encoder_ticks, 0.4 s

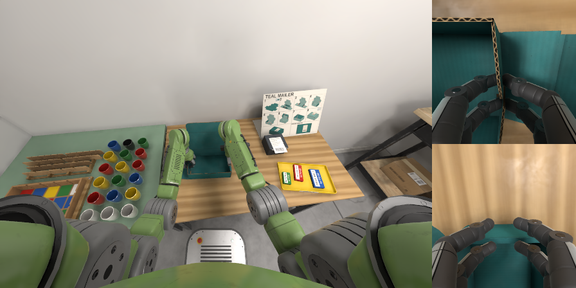R joints -19 -9 70 38 128 126 -30, 506 -90 97, 1 -14 -99, -100 -5 0, 25, tips 18 -20 147, 18 21 147, -18 22 146, -18 -19 146. L joints -4 -1 33 71 134 129 50, 501 166 41, 0 0 -100, -3 100 0, 0, tips 20 3 143, 18 -11 147, -18 -8 144, -18 6 143. Torso joints 765. Base. Head 0 54. Camera 103 1 802, 58 0 -81, 0 -100 0
1836,1949,2840,2481,3502,3477,1707,25,18,-20,147,18,21,147,-18,22,146,-18,-19,146,2001,2038,2420,2857,3571,3517,2614,0,20,3,143,18,-11,147,-18,-8,144,-18,6,143,765,0,0,2048,2049,2667

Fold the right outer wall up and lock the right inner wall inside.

1836,1961,2804,2480,3519,3448,1728,25,18,-20,147,18,21,147,-18,19,147,-18,-21,147,2001,2045,2418,2849,3569,3518,2613,0,20,-6,138,17,1,142,-18,8,136,-18,-9,136,764,0,0,2048,2050,2667
